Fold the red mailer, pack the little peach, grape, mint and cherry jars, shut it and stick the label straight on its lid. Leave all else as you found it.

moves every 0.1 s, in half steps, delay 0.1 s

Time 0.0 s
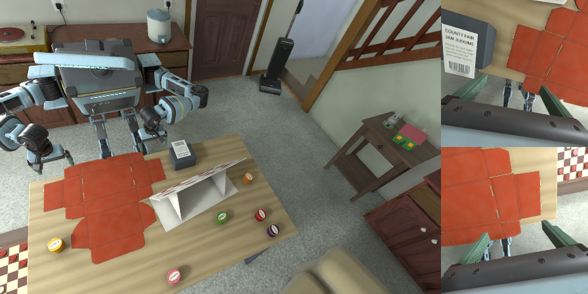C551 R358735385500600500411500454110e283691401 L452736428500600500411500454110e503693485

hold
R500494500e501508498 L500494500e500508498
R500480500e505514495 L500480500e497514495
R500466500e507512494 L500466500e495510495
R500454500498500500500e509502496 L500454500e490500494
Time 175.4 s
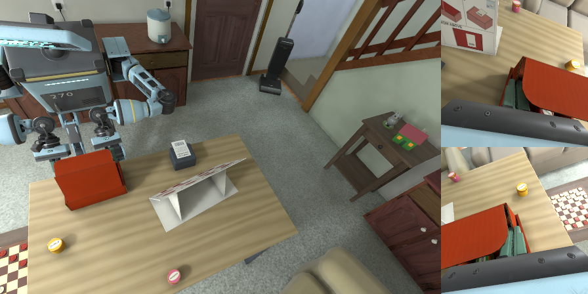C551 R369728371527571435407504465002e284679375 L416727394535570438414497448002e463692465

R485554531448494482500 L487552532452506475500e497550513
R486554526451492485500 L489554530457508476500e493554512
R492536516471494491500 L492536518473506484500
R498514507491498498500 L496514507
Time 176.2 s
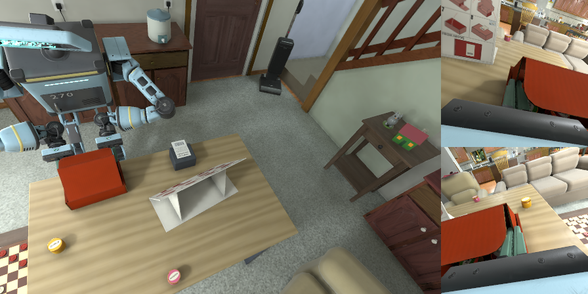C551 R365739378540535415409503459002e288695376 L413738401543535417412497453002e462705469

hold
hold
R498498500
R490490519e504496499 L502502500
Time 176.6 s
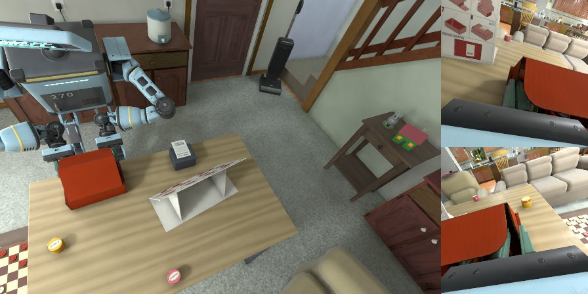C551 R365739378540536415409503458020e288695376 L413738401543535417412497453002e462705469

R481482540e510498500 L504502501
R482482542e513502501
R485488533
R483492515501502506500
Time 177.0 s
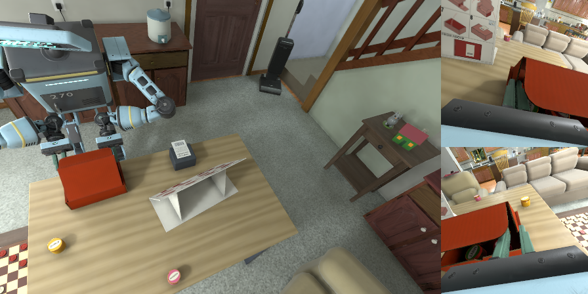C551 R362736385540536416409503458020e290695376 L413738401542535416411498454002e463705469

R477496498505506513500
R465498484513514519500
R453496479522520523500e468478496
R453486477538514528500e446458497
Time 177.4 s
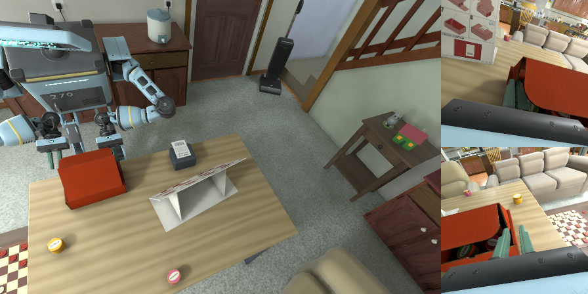C551 R354735383526548417406494467020e286692376 L413738401542535416411498454002e463705469

R460474479550506529500e424452501
R476466485541484531500e432456507
R496468493523460533500e450456506
R507468494515446535500e458450506
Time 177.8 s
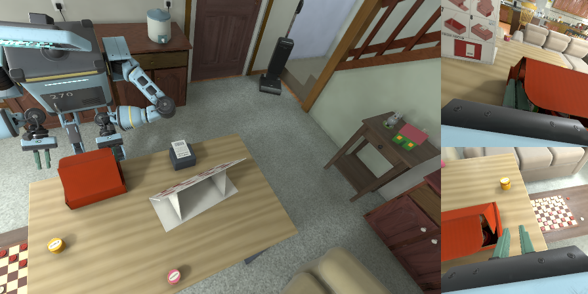C551 R349728380519574436414481453020e272682376 L414738401542535416411498454002e463705469

R509468494511444536500e467450506
R507468494511442536500e475464508
R507466494511442536500e483474506
R507468494511442536500e493474504
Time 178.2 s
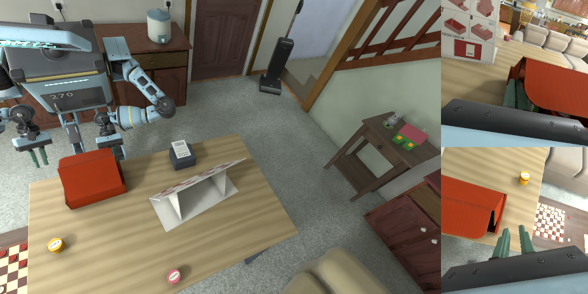C551 R350722379522583450444468423020e267675378 L414738401542535417411498454002e463705469

R505470495511444536500e499468502
R503478497508460525500
R502492500502482510500
hold
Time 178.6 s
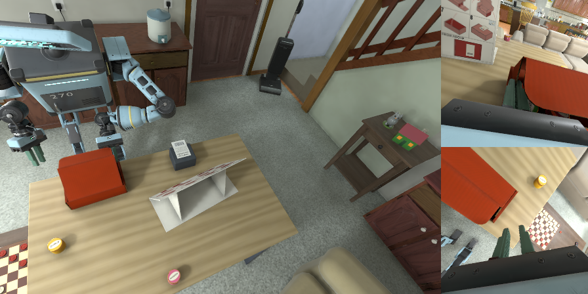C551 R351716378519591462481466408020e266669378 L414738401542535417411498454002e463705469

hold
R533502500519480512540
R565502502541460523540
R579500503548452527540
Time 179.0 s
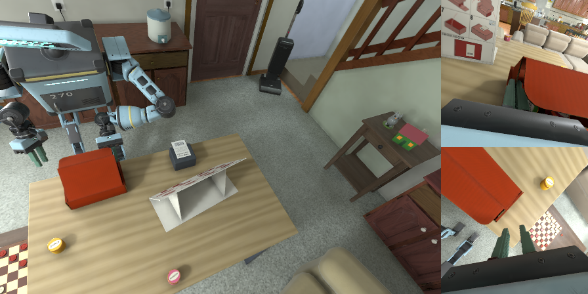C551 R355716379517595473493474404030e269669378 L414738401542535417411498454002e463705470

R575498504546452528540
R569498503543454524534
R565498502543456522500
R562504509533464518500
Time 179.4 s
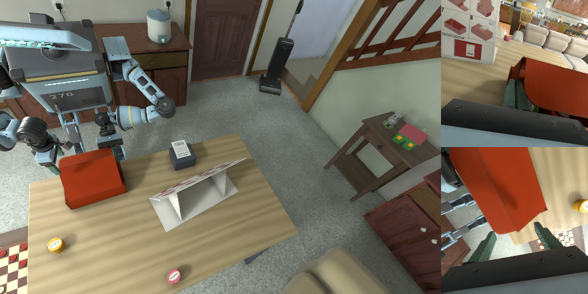C551 R373716380497599514533515407085e298670376 L414738401542535417411498454002e463705469

R562512517521476511500
R558520525512488505500
R550524527e555506515
R533520518
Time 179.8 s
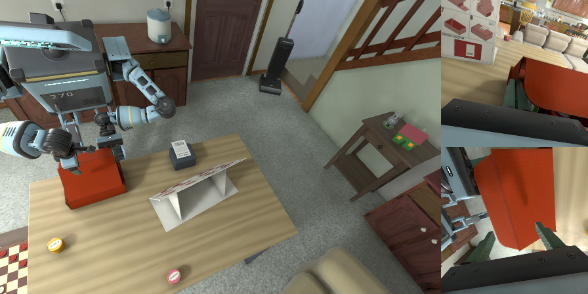C551 R384719385488596525543527414085e312673380 L414738401542535417411498454002e463705469

R514508507
R502502500
hold
hold
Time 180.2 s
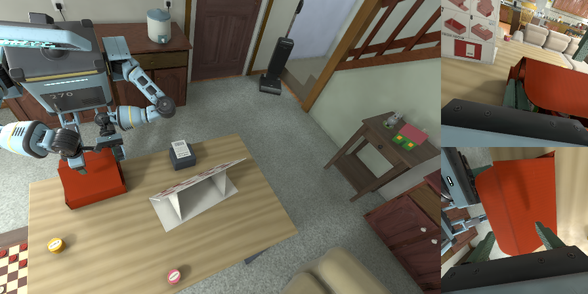C551 R387721387489596524542526413085e316673381 L414738401542535417411498454002e463705470

R499510502498500500500
R496526509
R493534514498498499500
R493534514
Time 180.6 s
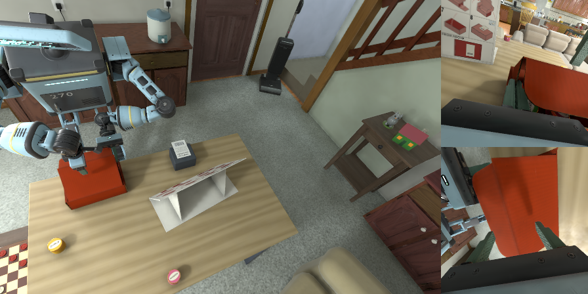C551 R386725388489597523543525413085e315676380 L414738401542535416411498454002e463705470

R496524509498498499500
hold
hold
hold
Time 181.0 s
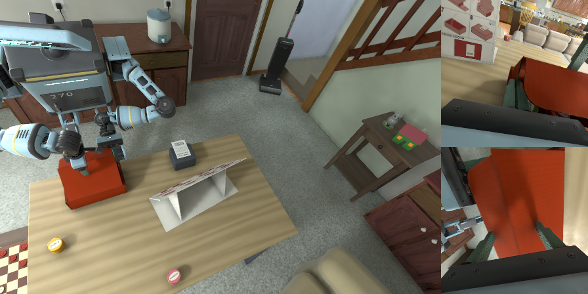C551 R386728390489597521544524413085e314677380 L414738401542535417411498454002e463705470

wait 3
R502500500
hold
hold
R500502500493500498497 L502502500500500502516
R502504500486500495500 L500500502
R501506498486500493497 L493490520
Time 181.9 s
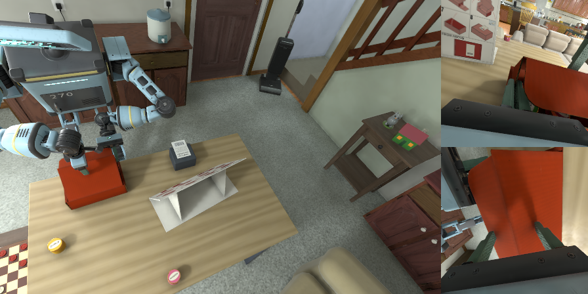C551 R386728390491598518544520413082e314677380 L414739401542535417411498454011e463705470

R501508498485500491500 L483480539
R500508498486500493497 L481482540e494504491
R500510498486500493500e489492497 L485484531502500500500
R501514496486500493497 L501488520505496497500
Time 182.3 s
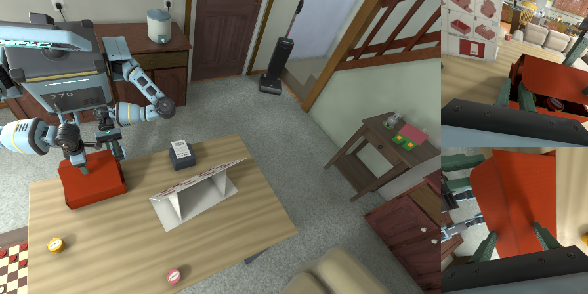C551 R386729390496600508545509411077e311676379 L410736409542536417411498454018e462706469

R503516495484502492500 L518490514511492495500
R501518496484500494497 L535494518522484499500
R501516496484500494500 L549490521534480504500
R501512498486500493497 L549486521547486513500e527468524
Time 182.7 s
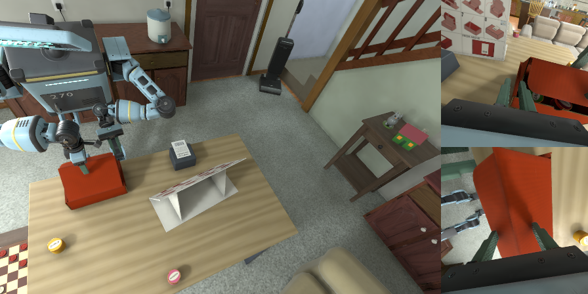C551 R386731389502600497545496411071e309675378 L417734414550549429416507446018e464704471

R501508498486500493500 L544476518552494520500e537454532
R501506498486500493497 L540472511544504520500
R501506498486500493500 L539476500529512515500
R500508498486500493497 L542478496522514513500
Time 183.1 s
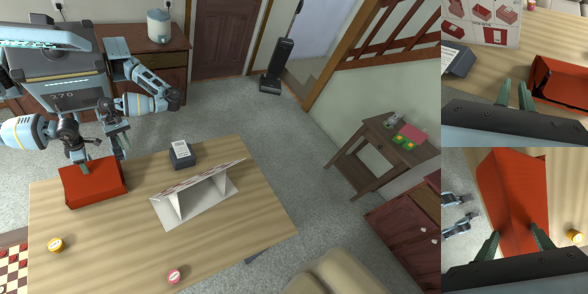C551 R387732389507599487544485412066e307674378 L426728416540575448414511450018e472695480

R500508498486500493500 L542478496519514512500
R500508498486500495497 L542476494519516512500
R501508498486500495500 L542478494519516512500
R501508498486500493497 L542476494519514512500
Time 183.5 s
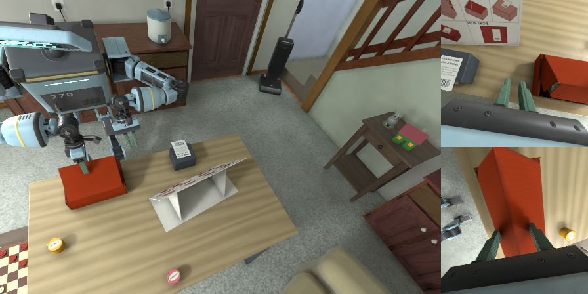C551 R387734388511597478543475413060e307674378 L434723415529584455408510461018e476690488

R501508496486500493500e496494499 L540476494519514510500
R501508498486500493497e502492501 L528484495512510507500
R501508498484500494500 L512496499505504503500
R501508498484498494497
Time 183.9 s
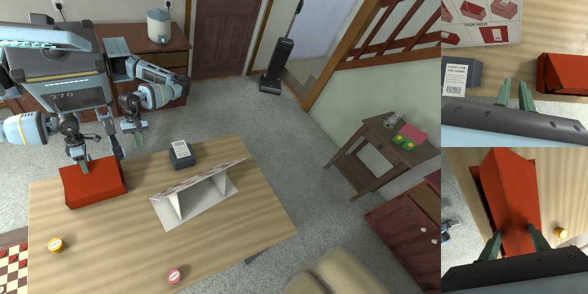C551 R387735388517592466541462417055e306673378 L441719415519591462405507470018e479686494

R501510498486498493500
R500510498486500493497
R500510498486500493500
R499516504489500497497
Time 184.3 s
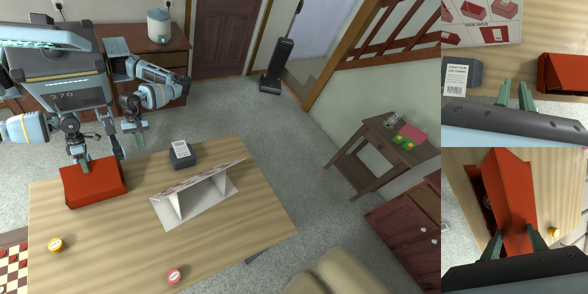C551 R387737388522587456539451422050e307674378 L441719415519591462405507470018e479686494

R496524509495500497500
R493532514507500502497
R493532514519500510500
R496522509516500508500
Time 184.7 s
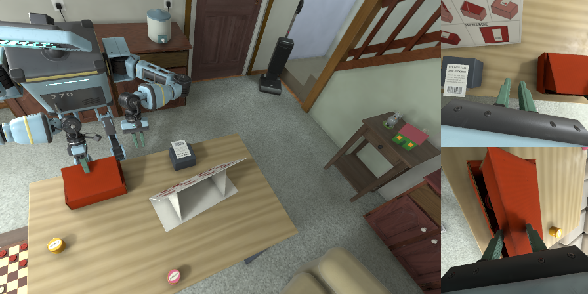C551 R386741390522588457539452421047e307676378 L441719415519591462405507470018e479686494

R499512502 L500500498
hold
hold
hold
R497504505510502506519
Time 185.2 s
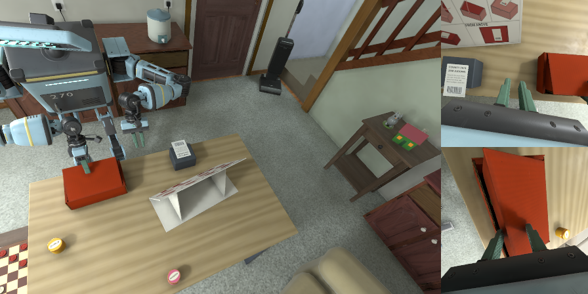C551 R385743391520590461540457419047e307678378 L441719415519591462405507470018e478686494

R497504511516504508500 L500500500
R498500509519502510500
R499498504521500509500
R497506505521500509500
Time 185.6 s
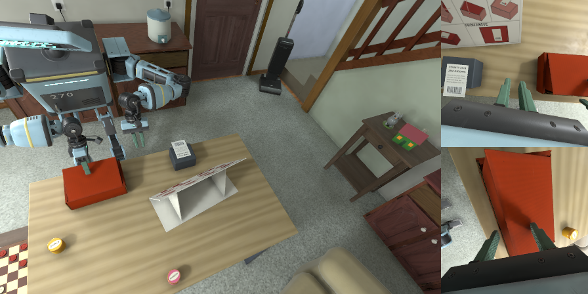C551 R385743393514595471541468414066e307678378 L441719415519591462405507470018e479686494

R496514507521500511500e504506501
R496522507524500513500
R497522505526500512500
R497526505525500510500
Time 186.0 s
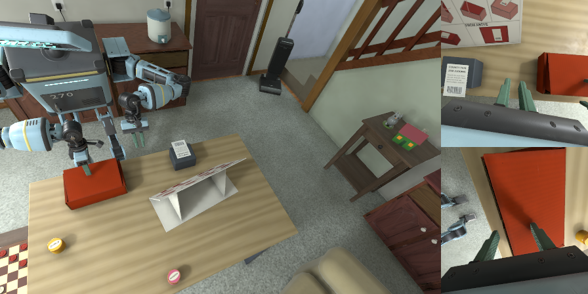C551 R384745394507599485543484411066e308680378 L441719415519591462405507470018e479686494

R499526502521500509500
R498518500512500505500
hold
hold
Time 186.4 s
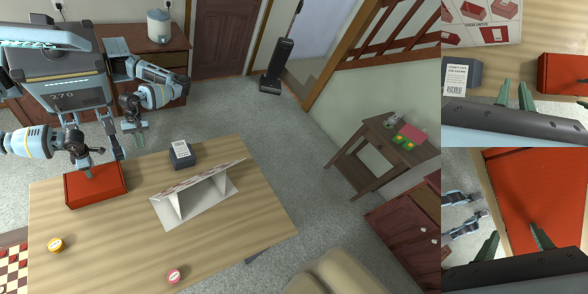C551 R384749394501600500543499410066e309684378 L441719415519591462405507470018e479686494

R500474500
R500444500
R500430500
R498436500e500462500
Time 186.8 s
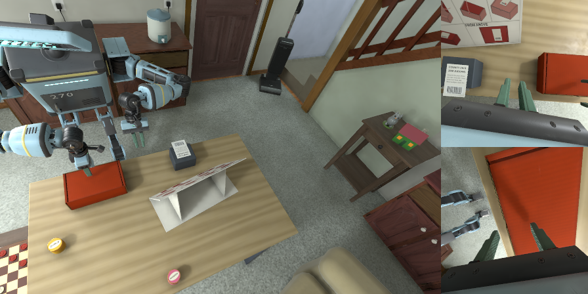C551 R384743394501600500543499410066e308681378 L441719415519591462405507470018e479686494

R500462500e502474501
hold
R502500500
hold
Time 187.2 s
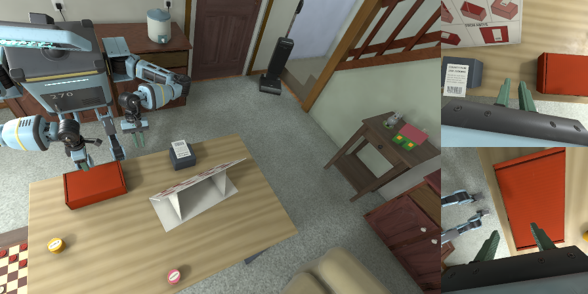C551 R384735394500600500543500410066e308676378 L441719415519591462405507470018e478686494

B500499501
B496496506
B489490515
R496498501 B481482525
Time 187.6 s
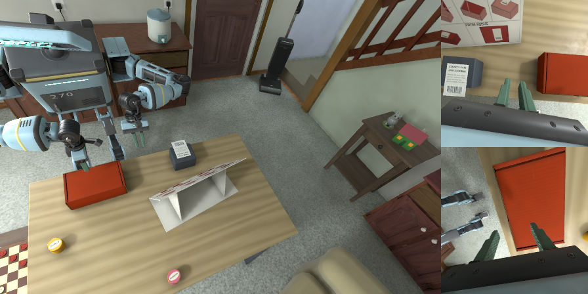C551 R384735395500600500544500410066e308676378 L441720416519591463405507469018e476686497

R495498503500500500500 B475474534
R494498501 B470469541
B468467544
B468467544
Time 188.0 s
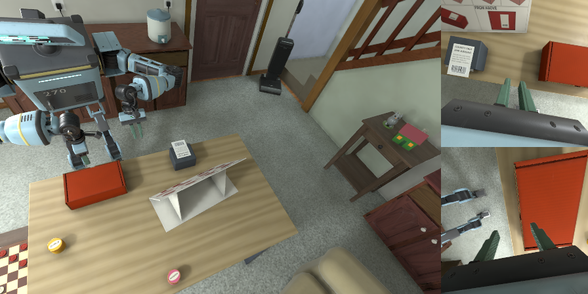C551 R380735404500600500552500415066e306676380 L435719430523591464409507460018e464686513

B469468544
B472472539
B477477532
B483483523
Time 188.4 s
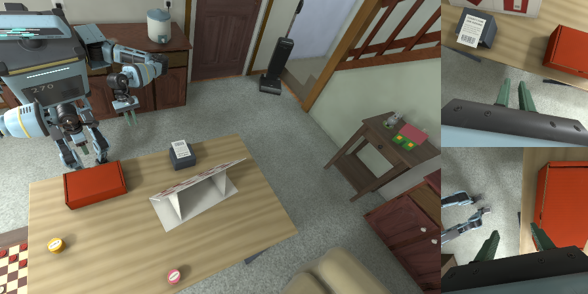C551 R373734417500600500564500423066e303676383 L423719451528590468415508448018e438686538

B491491513
hold
hold
hold
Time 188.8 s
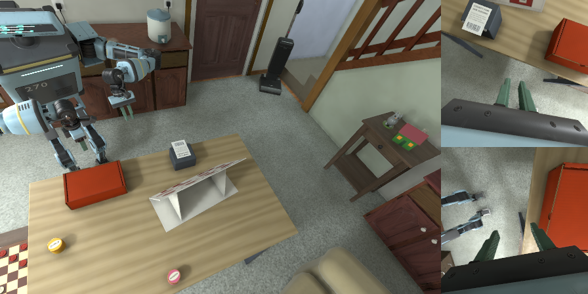C551 R371735420500600500567500425066e303676383 L420719456529591469417508445018e435686542

hold
hold
hold
hold
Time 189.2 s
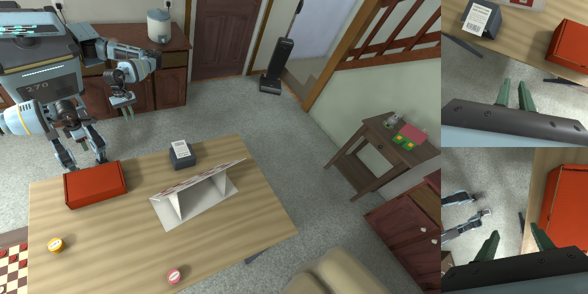C551 R371735420500600500566500425066e303676383 L420719455529591469417507445018e435686542

hold
hold
L503498495496500499500
L508496490491498498500
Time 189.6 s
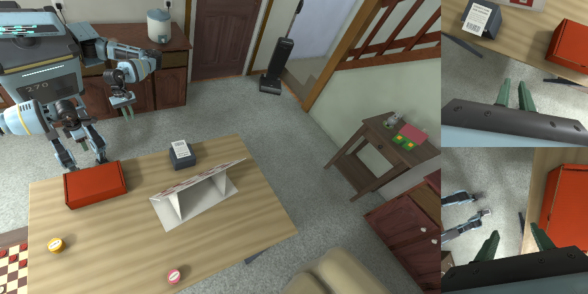C551 R371735420500600500566500425066e303676383 L420719455529590469417507445018e435686542

L513494484489496499500
L517490479485496498500
L522486474480496495500
L526482471478494493500e500516508
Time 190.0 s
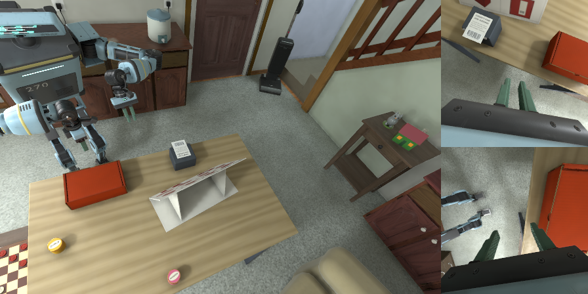C551 R371735420500600500566500425066e303676383 L424718451532586461419503442018e435686543

L531478467473494492500e498518509
L537472466471494491500e497520511
L541466467467492490500
L546462468464492486500
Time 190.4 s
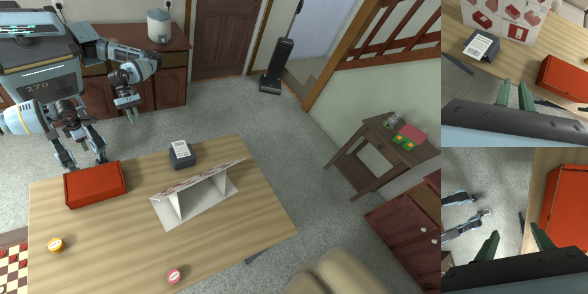C551 R371734420500600500566500425066e303676384 L432711444541572444422495438018e434691545

L548454469463494485500
L549446473461494483500e496520517
L550440479460496479500e495526520
L552434485461496477500e495522522
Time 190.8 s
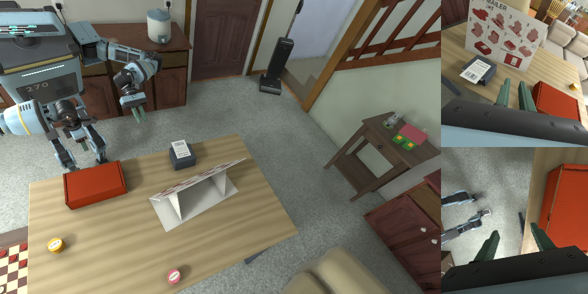C551 R371735420500600500566500425066e303676384 L442701438550551430424488436018e433693548

L549428490461498475500e493518522
L545426497462500470500e492520525
L540426504463500468500e492520527
L536426512466502463500e492520527
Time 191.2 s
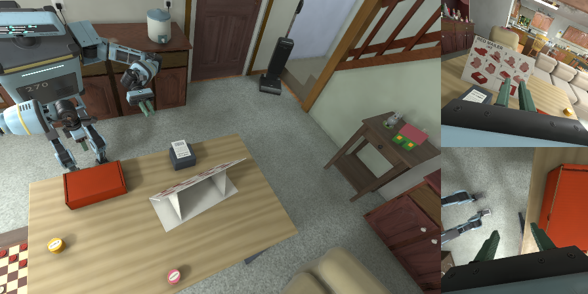C551 R371735420500600500566500425066e303676383 L453684437559513420421487440018e431699555

L527428516469504460500e491520529
L517432520473506459500e489518530
L508436525479508456500
L500448525484508454500
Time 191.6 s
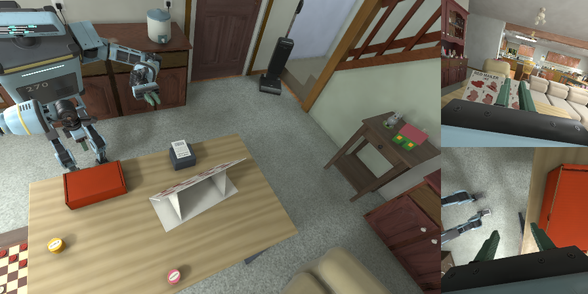C551 R371734420500600500566500425066e303676384 L457668442554479418417502445018e429702561

L492460525490508453500
L485470522496510451500
L480482519502510452500
L478498518509510452500e490502527
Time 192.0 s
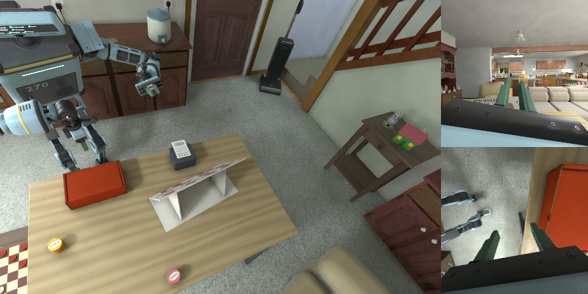C551 R371735420500600500566500425066e303676384 L455662446539462416418527449018e427704566

L477512516515508453500
L481524513520506456500
L486534510524506457500
L492546510529504460500
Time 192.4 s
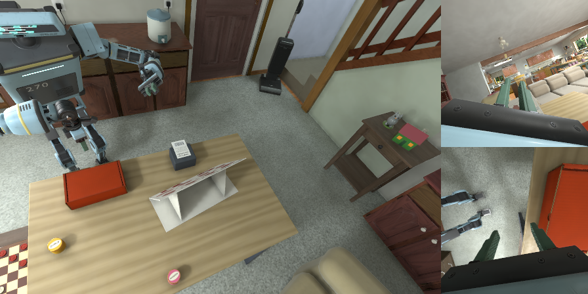C551 R371735420500600500566500425066e303676383 L450665450521464409430559460018e425705572

L499556511531502461500
L505560511534500465500e491496523
L514566515535496468500e491496521
L523570519538494470500e491494523
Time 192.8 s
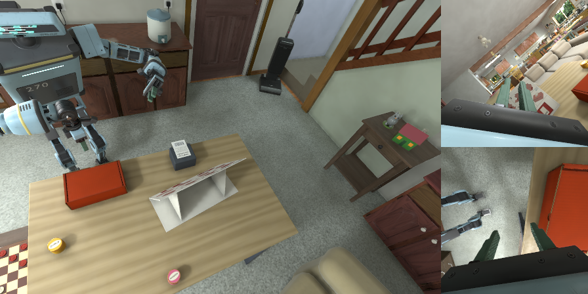C551 R371735420500600500566500425066e303676383 L451679452513486402452586481018e422705578

L526568522538494472500e492494518
L531564525537492474500e492494518
L534558529533490477500e494494516
L536554530532490480500e494494516
